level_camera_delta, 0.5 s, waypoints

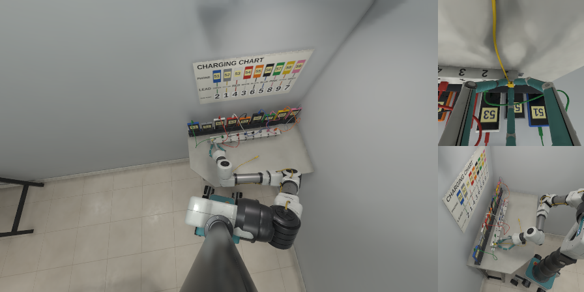R -35 1028 409, -22 64 74, -92 -38 6, 16, tips 0 -15 200, 12 7 200, -12 7 200. Base. Camera 1078, 0 93 36, 100 0 0

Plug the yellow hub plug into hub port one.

R509511498510481504499t500501500i500499500m500499500 B500500500
